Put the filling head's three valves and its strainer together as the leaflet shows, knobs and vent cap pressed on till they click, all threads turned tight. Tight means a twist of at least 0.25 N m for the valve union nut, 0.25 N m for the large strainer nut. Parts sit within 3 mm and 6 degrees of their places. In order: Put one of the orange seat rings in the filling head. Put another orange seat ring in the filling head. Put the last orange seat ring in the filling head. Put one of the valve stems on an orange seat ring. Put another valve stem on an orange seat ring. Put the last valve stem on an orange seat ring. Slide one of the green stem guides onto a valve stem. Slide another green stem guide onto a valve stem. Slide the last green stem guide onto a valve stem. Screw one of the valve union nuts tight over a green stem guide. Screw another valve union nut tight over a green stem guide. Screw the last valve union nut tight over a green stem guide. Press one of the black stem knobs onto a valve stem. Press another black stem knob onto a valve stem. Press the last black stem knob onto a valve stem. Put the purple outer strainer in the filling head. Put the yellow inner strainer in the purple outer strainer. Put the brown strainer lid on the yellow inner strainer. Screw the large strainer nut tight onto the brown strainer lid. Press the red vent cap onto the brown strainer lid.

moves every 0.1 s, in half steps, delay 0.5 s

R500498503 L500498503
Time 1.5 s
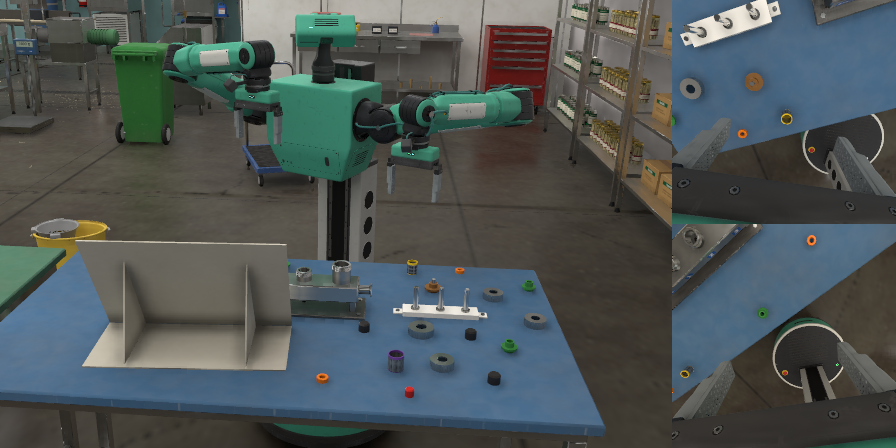C520 R452614708500600500414500551110e391573777 L552642678500600501414500551110e624593737

hold
L501498504
L504496505
L505498506500498500500
L507498505e502498503
L509498505500498500500e505500506
L512498506498496501500e505498509
L512500509e507506509
L513500507500496500500e505504506
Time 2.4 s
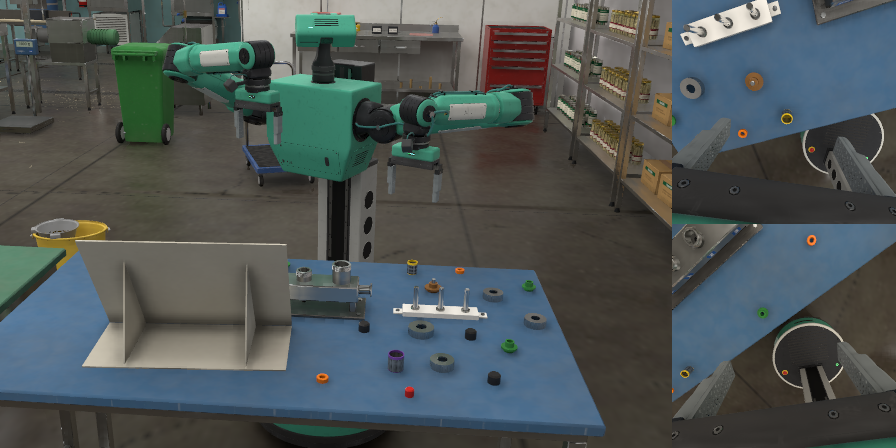C520 R452614708500600501414499551110e391573777 L553642678500600501414499551110e625593737

L513502507501496502500e506506508
L515502509501494502500e510514510
L515502509501494502500
L513504510501496502500
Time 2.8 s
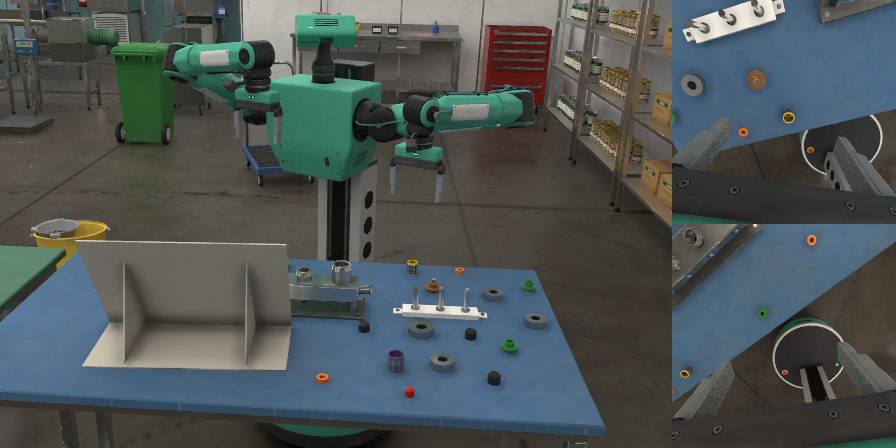C520 R452614708500600501414499551110e391573777 L555642679499600500413499548110e626594739

L512504509501496502500e507516505
L510504510501496502500e508526504
L509506511501496502500e506530501
L506508511500498503500e507532502
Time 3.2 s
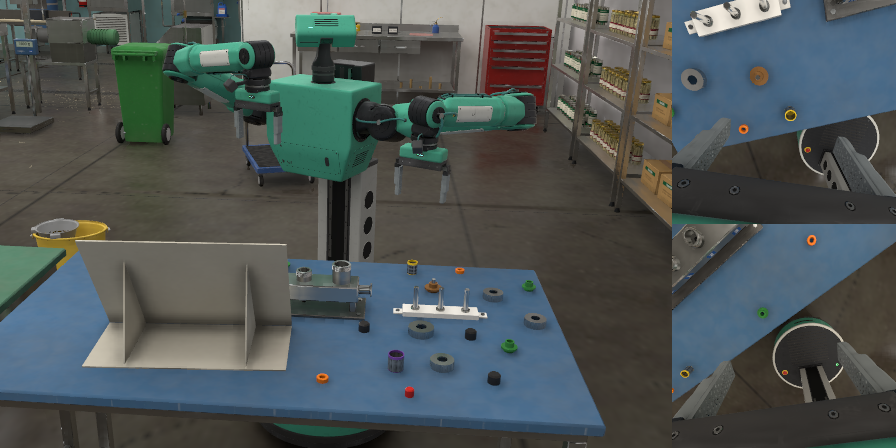C520 R452614708500600501414499551110e391573777 L558643680498600501411498546110e628597741

L503508510502498503500e503530498
L500506510e503534495
R498498504 L497508510501500502500e502536493
L493506508500500503500e499528493
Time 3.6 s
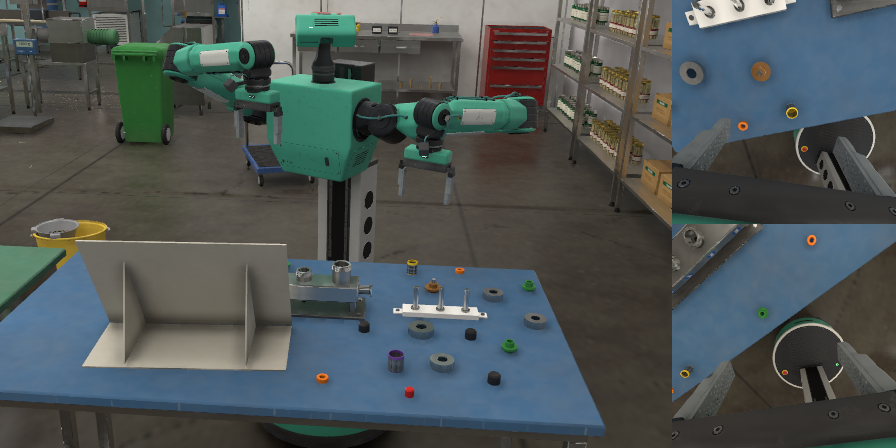C520 R452614708500600501414499551110e391573777 L560644681496600502410496543110e630599743

L493506508501500502500e497526490
L492506509501500502500e497532487
L488504507501502502500e497530487
L487502505e495522484
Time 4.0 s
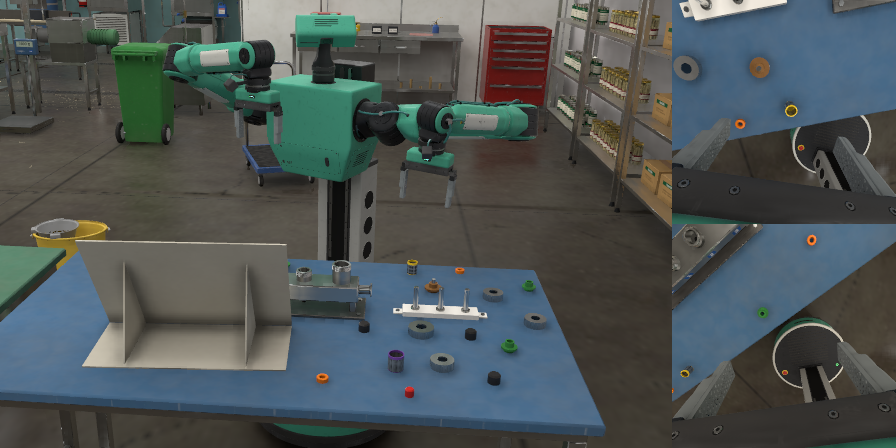C520 R452614708500600501414499551110e391573777 L560646682494600503409494542110e631605744

L485504507501502502500e495518484
L484500505500504500500e490514485
L484498505e491512482
L484498505499504498500e491510482
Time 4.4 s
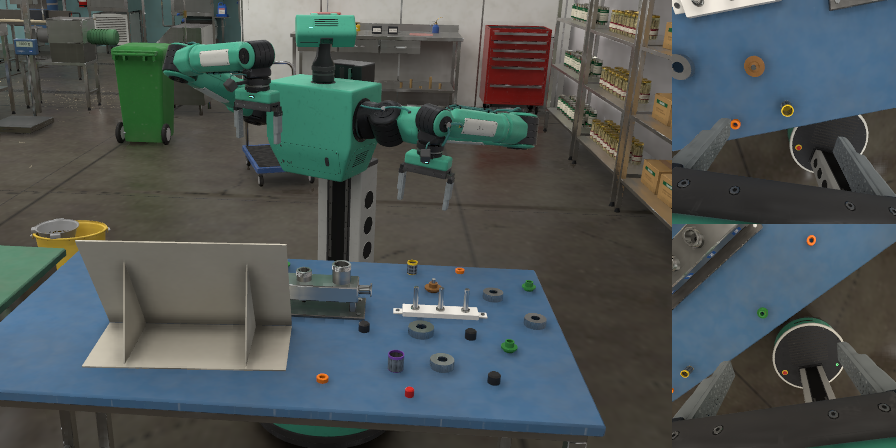C520 R452614708500600501414499551110e391573777 L559648684493600504410492542110e631610743

L484496505499504498500e489508483
L484494505499504498500e488506481
L485494504499504498500
L487492503498504497500
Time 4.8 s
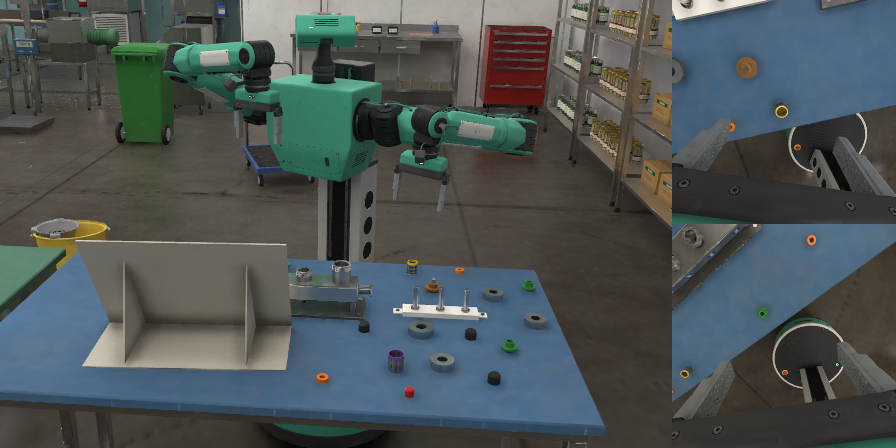C520 R452614708500600501414499551110e391573777 L556649684492600505411491544110e630614741

L487492503
L487490503498502497500e488504484
L490490503498502497500e489502486
L491490502498504497500e489502486
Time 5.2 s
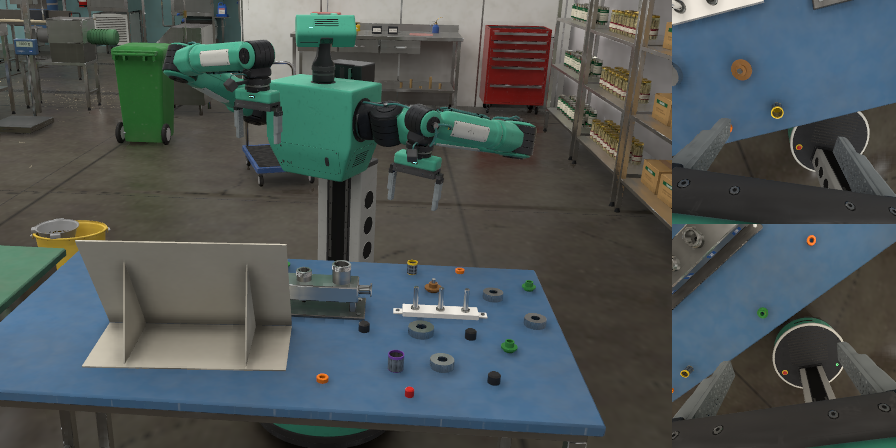C520 R452614708500600501414499551110e391573777 L552648684494600504412492546110e628616737

Re503502498 L491492502498502497500e493490491
Re504502499 L492490503498502497500e494486492
L492490503
L494488505498502497500
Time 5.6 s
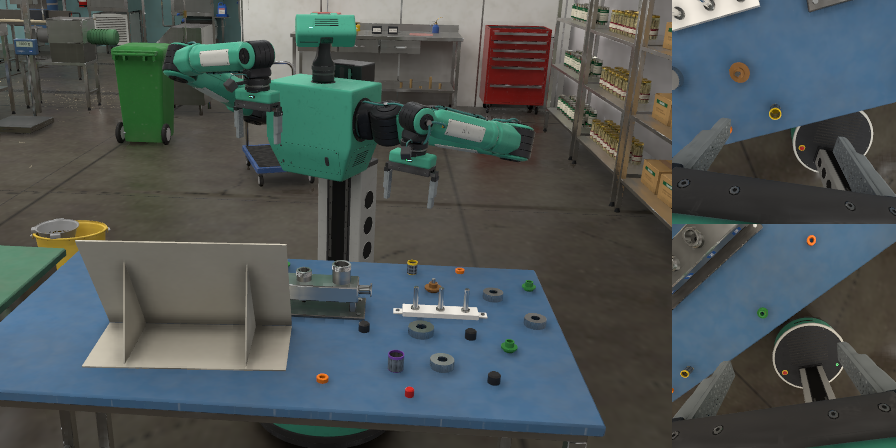C520 R452614708500600501414499551110e391573777 L550647684496600503413495548110e626617734

L495488504
L497492502498500497500
hold
L497496502
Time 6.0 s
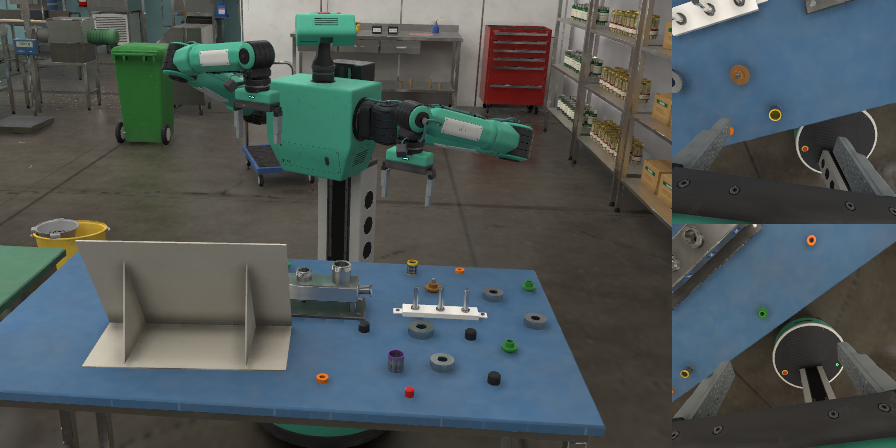C520 R452614708500600501414499551110e391572777 L548646684498600502413497550110e625616733

hold
hold
hold
hold
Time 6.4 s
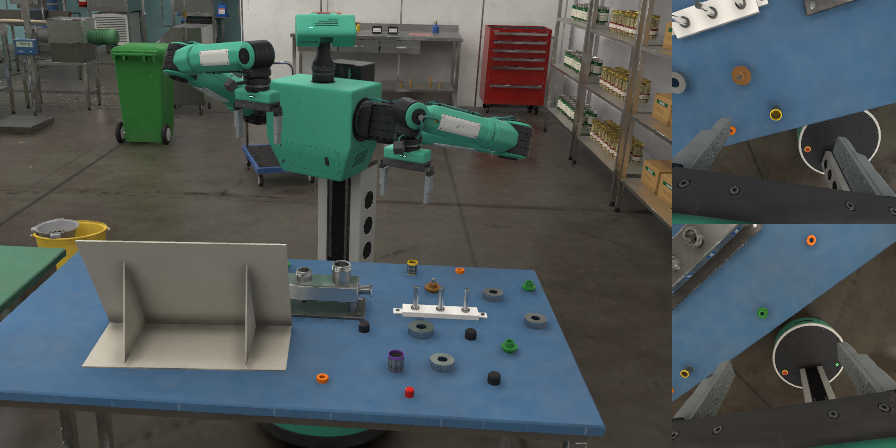C520 R452614708500600501414499551110e391572777 L548644684500600500414500550110e624615732

hold
L499494506
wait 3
L516518508500502500460
L534540514500502500460
L554562521500500500460
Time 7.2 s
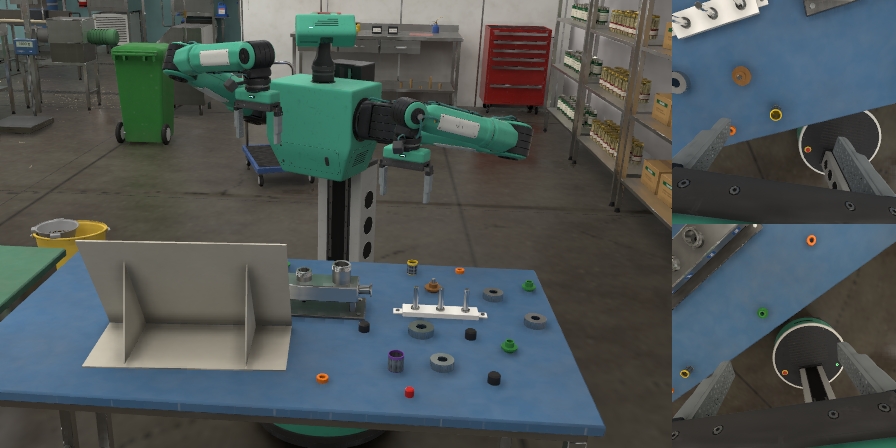C520 R452614708500600501414499551110e391572777 L547644684500600500414500550110e624614731

L564572523
L567576524
L566578522500500500460
L566576522499500498477
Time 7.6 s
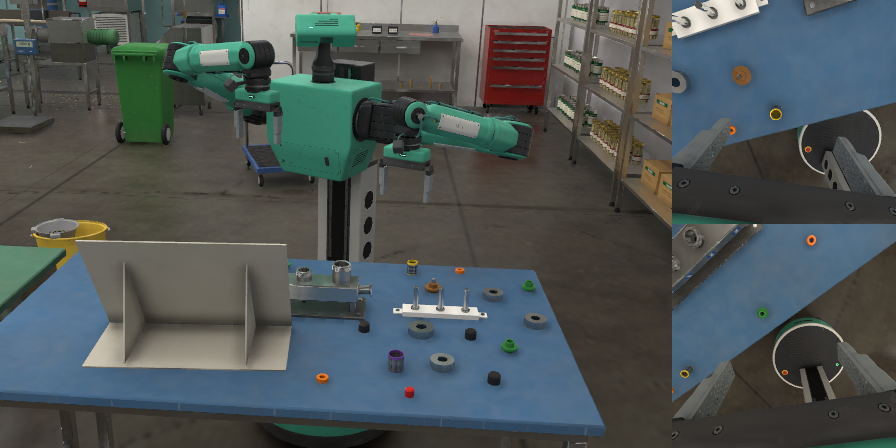C520 R451614708500600501414500551110e391572777 L549647685500600500414500551110e627616735

L569578523e527508570
L567578521498500501500e522510567
L567578521
L563572522
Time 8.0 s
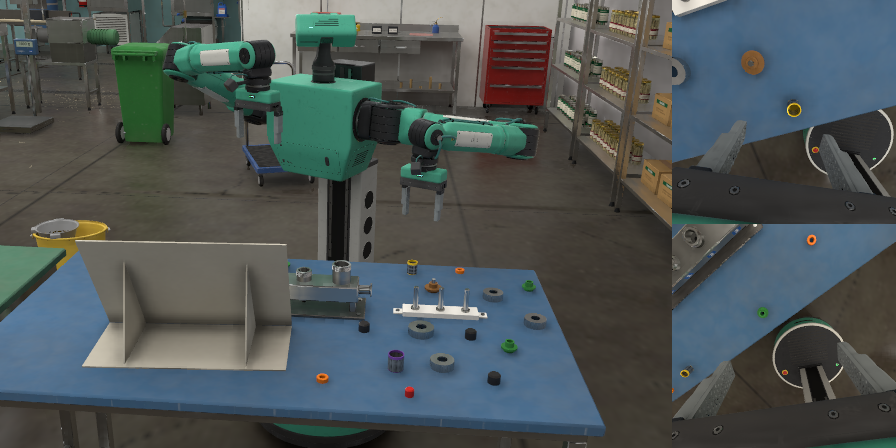C520 R452614708500600501414499551110e391572777 L561660689500600500414500551070e633618747

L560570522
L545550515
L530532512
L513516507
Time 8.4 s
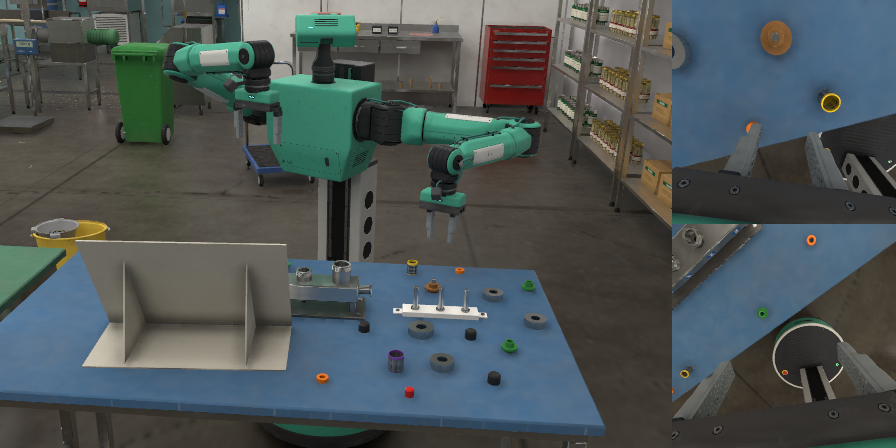C520 R452614708500600501414500551110e391572777 L576678693500600500414500551047e639620762

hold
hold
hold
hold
